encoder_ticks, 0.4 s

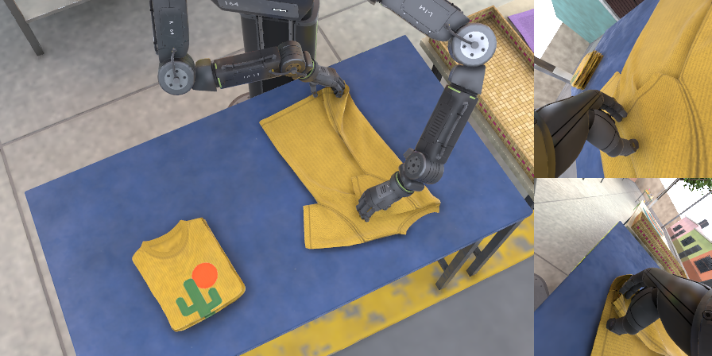R joints 35 2 -107 108 28 -56 -6, 108 175 800, 12 6 -99, -45 89 0, 44, tips 13 11 105, 17 68 105, 3 68 105, -11 68 102, -23 70 92. L joints 53 71 -92 86 129 -32 -94, 437 357 799, 13 4 -99, -33 95 0, 39, tips 13 -13 104, 17 -65 105, 4 -65 105, -11 -66 102, -23 -68 92. Torso joints 781. Base. Camera 1095 270 2268, -42 -12 -90, -20 98 -4
2441,2073,832,3273,2369,1410,1979,44,13,11,105,17,68,105,3,68,105,-11,68,102,-23,70,92,2647,2855,996,3026,3513,1689,984,39,13,-13,104,17,-65,105,4,-65,105,-11,-66,102,-23,-68,92,781,0,0,2048

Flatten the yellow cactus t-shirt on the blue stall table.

2436,2064,831,3263,2367,1411,1979,44,13,11,105,17,68,105,3,68,105,-11,68,102,-23,70,91,2637,2846,999,3015,3519,1692,974,39,13,-14,104,17,-65,105,4,-66,105,-11,-66,102,-23,-68,92,781,0,0,2048
